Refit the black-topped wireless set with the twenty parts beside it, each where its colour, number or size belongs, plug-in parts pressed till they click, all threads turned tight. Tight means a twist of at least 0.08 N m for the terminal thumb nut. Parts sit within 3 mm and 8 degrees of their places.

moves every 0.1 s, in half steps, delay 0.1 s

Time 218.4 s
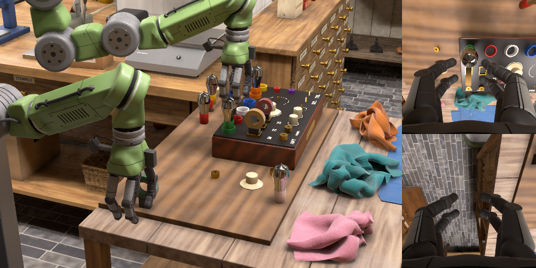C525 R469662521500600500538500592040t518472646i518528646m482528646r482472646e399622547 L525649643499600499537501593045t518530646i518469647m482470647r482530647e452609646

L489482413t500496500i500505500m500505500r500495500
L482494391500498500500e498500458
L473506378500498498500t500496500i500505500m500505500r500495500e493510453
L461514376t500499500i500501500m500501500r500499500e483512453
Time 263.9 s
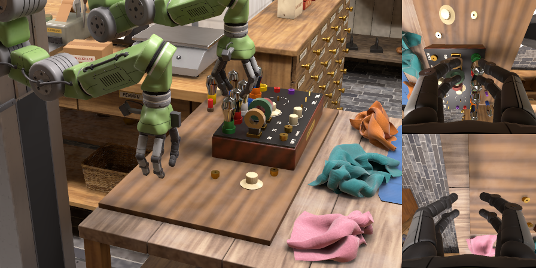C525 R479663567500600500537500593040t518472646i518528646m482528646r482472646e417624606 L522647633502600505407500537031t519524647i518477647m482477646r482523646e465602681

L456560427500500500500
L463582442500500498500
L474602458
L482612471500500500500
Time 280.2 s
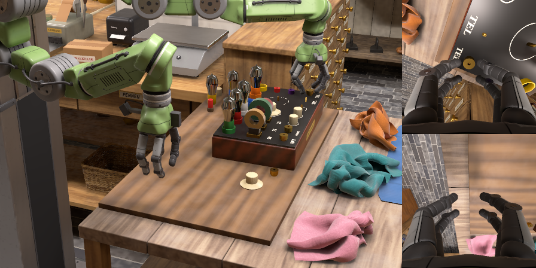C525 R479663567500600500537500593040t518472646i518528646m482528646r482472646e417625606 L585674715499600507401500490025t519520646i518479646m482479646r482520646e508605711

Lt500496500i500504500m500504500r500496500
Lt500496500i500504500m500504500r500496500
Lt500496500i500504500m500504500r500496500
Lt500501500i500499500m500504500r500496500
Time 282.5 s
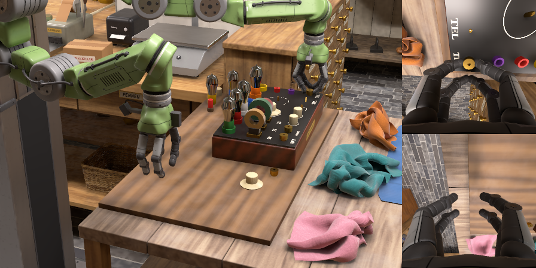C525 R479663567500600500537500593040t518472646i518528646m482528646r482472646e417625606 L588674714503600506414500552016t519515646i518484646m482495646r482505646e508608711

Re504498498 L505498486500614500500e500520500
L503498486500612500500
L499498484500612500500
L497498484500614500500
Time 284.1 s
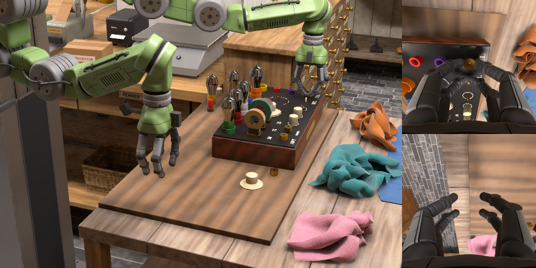C525 R479663567500600500537500593040t518472646i518528646m482528646r482472646e417625606 L584674707497600494590500457015t519516646i518484646m482495646r482505646e508614711

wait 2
Lt500493497i500510496m500511495r500489495
Lt501500500i500501500m500501500r500499500
Lt500501500i500499500m500499500r500501500
Lt500501500i500499500m500499500r500501500
Lt500502499i500498499m500498499r500502499
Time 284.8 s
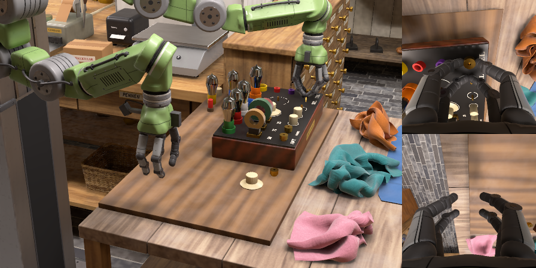C525 R479663567500600500537500593040t518472646i518528646m482528646r482472646e417625606 L584674707497600494589500455019t519518646i518483646m482493647r482507647e508614711

Lt500502500i500497500m500498500r500502500
Lt499509500i500491500m500488500r500512500
Lt499508501i500493501m500485500r500515500
Lt499504501i500496501r500513500
Lt500499500i500501500
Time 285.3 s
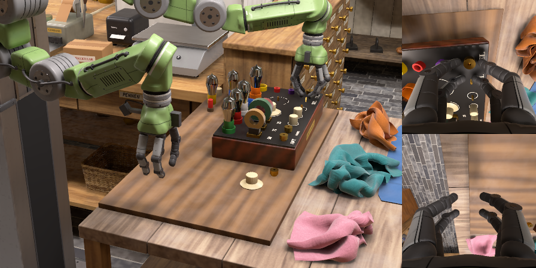C525 R479663567500600500537500593040t518472646i518528646m482528646r482472646e417625606 L584675707497600494589500455035t518526646i518476647m482481647r482518647e508614711

L498494500500486500500t500497500i500501500
L502492498500460500500
L506492498500432498500
L508494498500408498500
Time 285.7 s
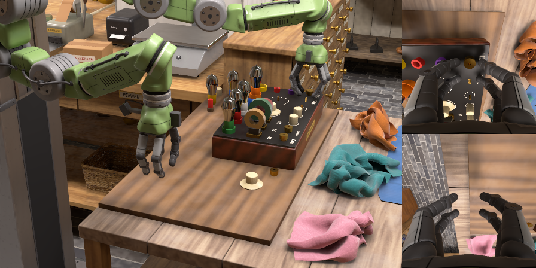C525 R479663567500600500537500593040t518472646i518528646m482528646r482472646e417625606 L585674706498600493596500473031t518524647i518476647m482477647r482523647e508613711

L510498501500392500500
L512498503500388500500
L512498505500388500500
L510498509500388500500
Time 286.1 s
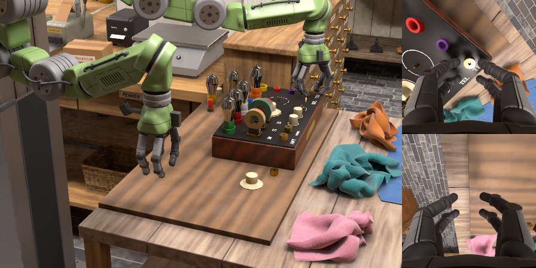C525 R479663567500600500537500593040t518472646i518528646m482528646r482472646e417625606 L588674707503600494589500546031t518523647i518476647m482477647r482523647e508612711

L507496512500386500500
L503498514500386500500
L501496514500388498500
L499498514500388498500
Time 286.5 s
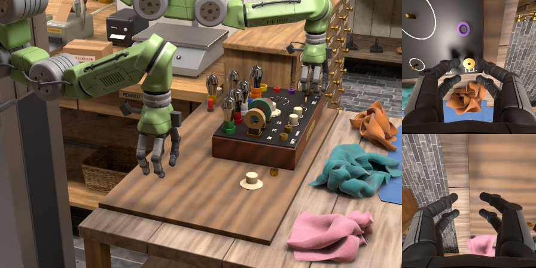C525 R479663567500600500537500593040t518472646i518528646m482528646r482472646e417625606 L590674709506600498537500593031t518523647i518476647m482477647r482523647e508610711

L495498516500388500500
L493496516500386500500
L489496513500386500500
L485498511500388498500
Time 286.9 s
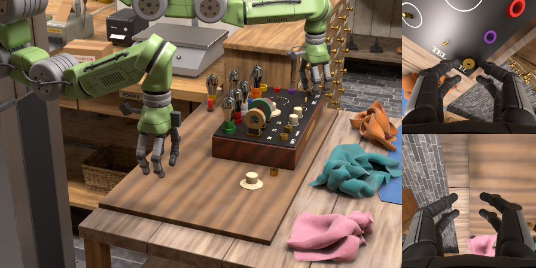C525 R479663567500600500537500593040t518472646i518528646m482528646r482472646e417625606 L590674713506600504450500587031t518523647i518476647m482477647r482523647e508606711

L483498509500388498500
L482500507500388500500
L484500505500398500500
L484500503500414500500
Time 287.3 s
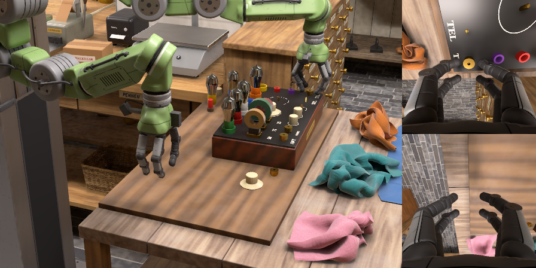C525 R479663567500600500537500593040t518472646i518528646m482528646r482472646e417625606 L587674715502600507403500525031t518523647i518476647m482477647r482523647e509601711

L488500501500440500500t500495500i500505500m500505500r500494500
L492498500500472500500
Lt500495500i500505500m500505500r500494500
Lt500495500i500505500m500505500r500494500
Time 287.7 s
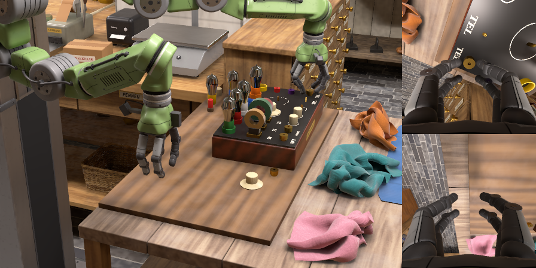C525 R479663567500600500537500593040t518472646i518528646m482528646r482472646e417625606 L585674715499600507400500490024t518520647i518479647m482480647r482519647e509599711

L496496500500500498500t500495500i500505500m500505500r500494500
Lt500499500i500501500m500505500r500494500
L496498500m500505500r500494500
Lm500505500r500494499
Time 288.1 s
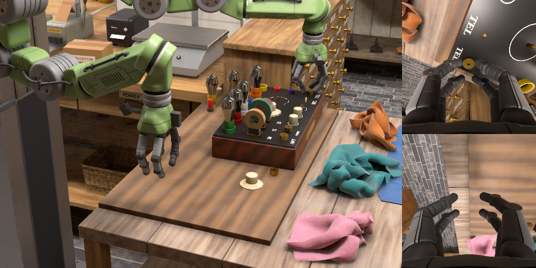C525 R479663567500600500537500593040t518472646i518528646m482528646r482472646e417625606 L585674715500600507401500490020t518517647i518481647m482486647r482512647e509600711

Lm500505500r500494499
Lm500505500r500495500
Lm500505500r500496500
Lt500498499i500503499m500501499r500499500
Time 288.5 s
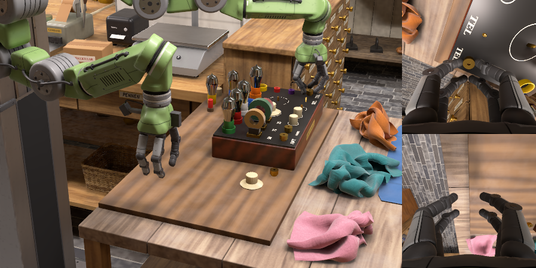C525 R479663567500600500537500593040t518472646i518528646m482528646r482472646e417625606 L585674715500600507401500490020t518517647i518481647m482491647r482506647e509600711

Lt500493498i500511497m500508496r500492496
Lt500487495i500519492m500516491r500484491
Lt500484493i500523490m500521489r500480488
Lr500481489
L498498500500514500500
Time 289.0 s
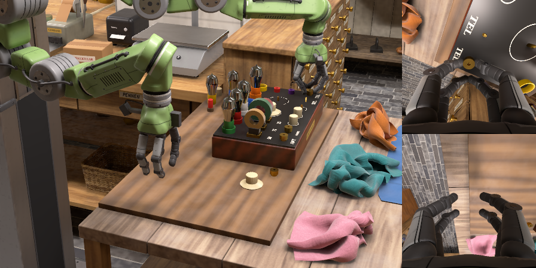C525 R479663567500600500537500593040t518472646i518528646m482528646r482472646e417625606 L585674715500600507401500490016t518515646i518483646m482493645r482504645e509600711

L502498500500540500500
L506498498500570500500
L510498497500594500500
L510498493500608500500
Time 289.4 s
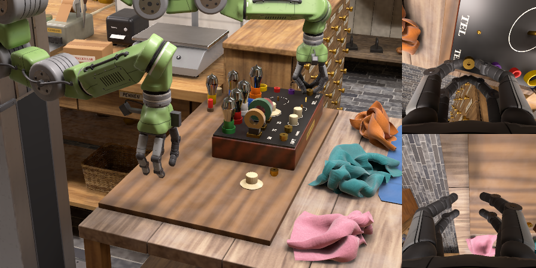C525 R479663567500600500537500593040t518472646i518528646m482528646r482472646e417625606 L586674715501600507401500516015t519515646i518484646m482494645r482504645e509601711

L509498490500612500500
L507498486500612500500
L505498486500612500500
L501498484500614500500
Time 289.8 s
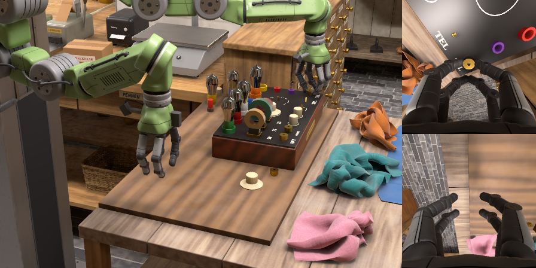C525 R479663567500600500537500593040t518472646i518528646m482528646r482472646e417625606 L590674713506600504450500586015t519515646i518484646m482494645r482504645e508606711

L499498482500614500500
L495498482500614500500
L491498483500612500500
L489498485500612500500
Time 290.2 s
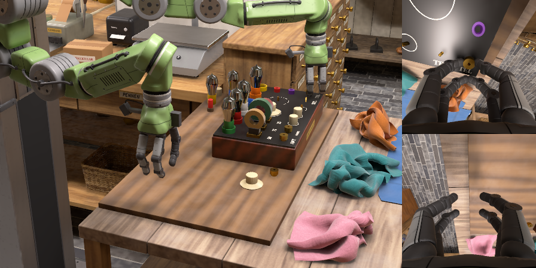C525 R479663567500600500537500593040t518472646i518528646m482528646r482472646e417625606 L590674709507600498528500596015t519515646i518484646m482494645r482504645e508609711

L485498487500612500500
L483496489500612500500
L481498491500614500500
L480498495500614500500
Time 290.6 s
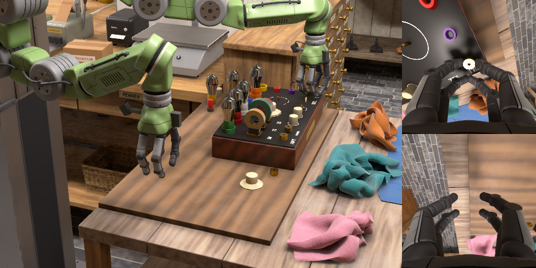C525 R479663567500600500537500593040t518472646i518528646m482528646r482472646e417625606 L588674707504600494583500555015t519516646i518484646m482494645r482504645e508610711

L478496497500612500500
L480496501500602500500
L484498503500586500500
L488498503500560500500
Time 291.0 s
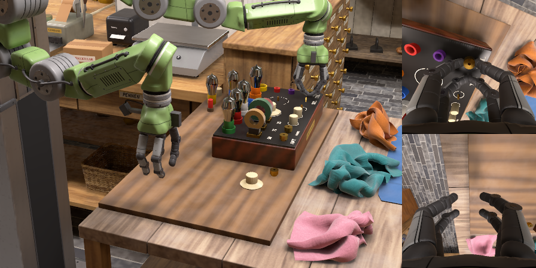C525 R479663567500600500537500593040t518472646i518528646m482528646r482472646e417625606 L585675706498600493596500473015t519516646i518484646m482494645r482504645e508612711

L492496502
L494496500500506500500
hold
hold
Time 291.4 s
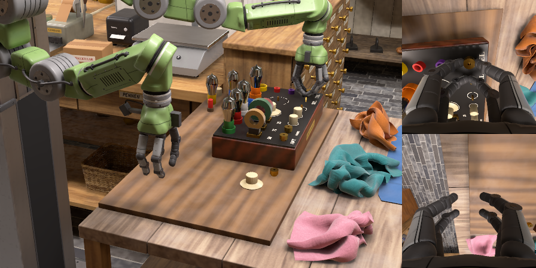C525 R479663567500600500537500593040t518472646i518528646m482528646r482472646e417625606 L584675707497600494589500455015t519516646i518484646m482494645r482504645e508612711

Lt500492497i500511496m500510495r500490495
Lt500501500i500501500m500501500r500499500
Li500499500m500499500r500501500
L496498500t500501500i500498500m500499500r500501500
Lt500501500i500498500m500498500r500502500
Lt500502500i500497500m500498500r500502500
Lt500509500i500492500m500487500r500513500
Lt500507500i500494500m500487500r500516500
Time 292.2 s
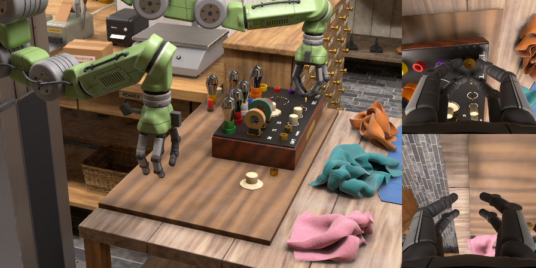C525 R479663567500600500537500593040t518472646i518528646m482528646r482472646e417625606 L584674707497600494589500455022t519519647i518481647m482491646r482507646e508612711

Lt500504500i500497500
Lt500498500m500494501
L498496500500486498500
L502492498500460498500
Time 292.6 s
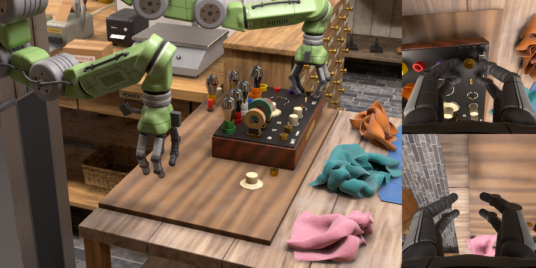C525 R479663567500600500537500593040t518472646i518528646m482528646r482472646e417625606 L584674707497600494590500456032t519524647i518476647m482478647r482522646e508612711

L506492496500432500500m500499500
L508496498500408500500
L510498501500392500500
L510498503500388500500
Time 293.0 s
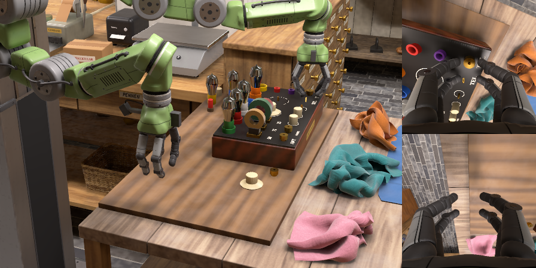C525 R479663567500600500537500593040t518472646i518528646m482528646r482472646e417625606 L586674706500600493600500498031t519523647i518476647m482477647r482523646e508611711

L512496505500388500500
L510498509500388500500
L507496512500386498500
L503498514500386498500
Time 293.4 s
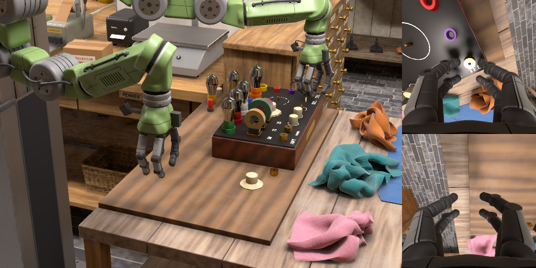C525 R479663567500600500537500593040t518472646i518528646m482528646r482472646e417625606 L589674708505600496564500577031t519523647i518476647m482476647r482523646e508608711

L501498514500388500500
L499498516500388500500e506486498
L495496516500386500500e500498500
L493498514500386500500e500502500
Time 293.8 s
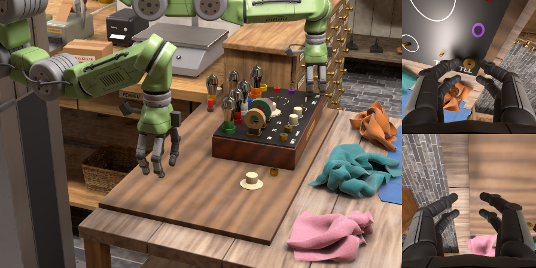C525 R479663567500600500537500593040t518472646i518528646m482528646r482472646e417625606 L590674711507600501488500599031t519523647i518476647m482476647r482523646e508606711

L489498513500388500500e500498500
L487496513500388498500e500498500
L483498511500388498500e502496500
L482500507500388500500e502498500
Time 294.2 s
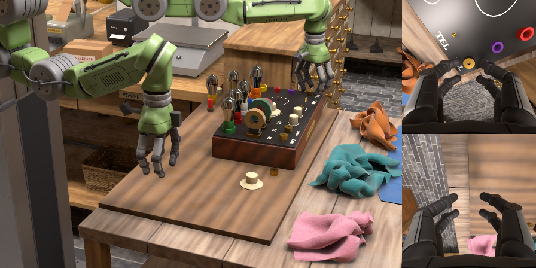C525 R479663567500600500537500593040t518472646i518528646m482528646r482472646e417625606 L588674714505600506420500560031t519523647i518476647m482476647r482523646e508606711

L482500503498396500500e504496500
L486500501498414500500e504496500
L488498501500442500500t500495500i500505500m500505500r500496501e504496500
L492500500500472500500e502500498
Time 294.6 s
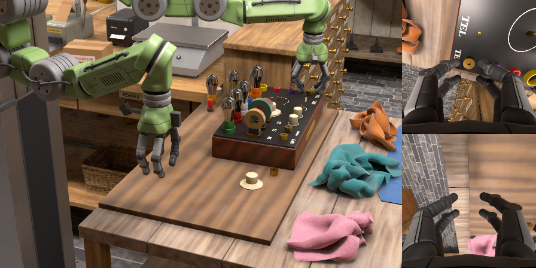C525 R479663567500600500537500593040t518472646i518528646m482528646r482472646e417625606 L586674715500600507400500497030t519523647i518476647m482476647r482523646e508606711

Lt500495500i500505500m500505500r500496500
L496498500t500495500i500505500m500505500r500494500
Lt500495500i500505500m500505500r500494500
Lt500499500i500505500m500505500r500495500
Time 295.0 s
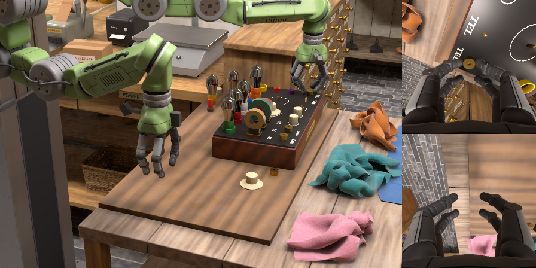C525 R479663567500600500537500593040t518472646i518528646m482528646r482472646e417625606 L585674715500600507401500490018t519517647i518482647m482483647r482517647e508606711

Li500500499m500506500r500494500
Li500500499m500506499r500494499
Lm500506500r500494500
Lm500505500r500495500
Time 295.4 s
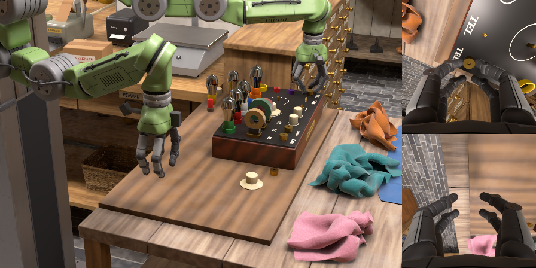C525 R479663567500600500537500593040t518472646i518528646m482528646r482472646e417625606 L585674715500600507400500490019t519517647i518482647m482489647r482511647e508606711

Lm500505500r500495500
Lt500498499i500502499m500501499r500498499
Lt500492497i500510497m500508496r500492496
Lt500487494i500518493m500516491r500484491
Lt500484493i500522491m500520489r500480489
Lr500481490
